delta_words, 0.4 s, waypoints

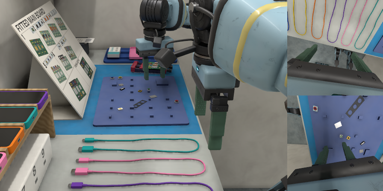R 35 368 978, 1 100 1, -96 1 -29, 45. L 114 284 501, 0 100 0, -4 0 100, 110. Base. Camera 426, 0 41 91, 100 0 0

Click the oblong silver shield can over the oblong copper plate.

R left 2 down 8 near 64 ccw 10 L near 1 B500500500
